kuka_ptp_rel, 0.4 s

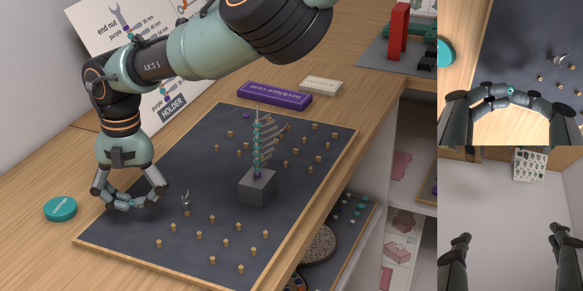R joints 102 139 133 -56 105 129, 102 -429 1648, 79 -46 -39, 52 85 5, 126, tips 0 -75 146, 12 74 147, -12 74 147. L joints -7 48 60 55 -64 34, 313 614 881, 0 1 -100, -52 -85 0, 4, tips 0 12 129, 12 -11 130, -12 -7 130. Torso joints 936. Base. Camera -568 797 1537, 80 -30 -53, -38 -92 -5

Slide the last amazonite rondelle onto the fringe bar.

R: PTP_REL {A1 -0.03, A2 0.28, A3 -0.03, A4 0.14, A5 -0.18, A6 -0.13}
L: PTP_REL {A1 -10.72, A2 7.42, A3 21.47, A4 3.12, A5 -3.04, A6 22.69}
L: GRIP(1.9)
